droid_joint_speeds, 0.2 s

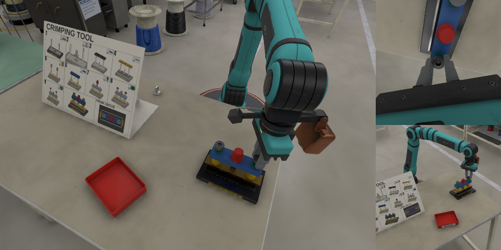R joints -20 11 83 0 85 -100, 735 242 126, 0 0 -100, -87 -50 0, 23. Base. Camera 1091 219 564, -61 -31 -73, -48 88 3

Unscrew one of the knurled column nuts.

[0.00, 0.00, 0.00, 0.00, 0.00, -2.11, 1.00, 0.000, 0.000, 0.00]
